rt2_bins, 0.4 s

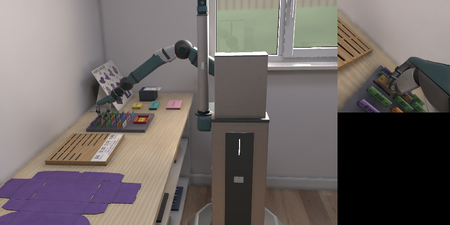R 51 735 69, 1 17 -99, 0 99 17, 0, tips 15 39 124, 24 53 126, 7 53 125. Base. Camera -1774 88 698, 94 14 -31, 14 -99 -4

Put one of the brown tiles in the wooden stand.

0 157 85 143 117 117 131 255 128 128 128 128 128 128 128 128 128 128 128 128
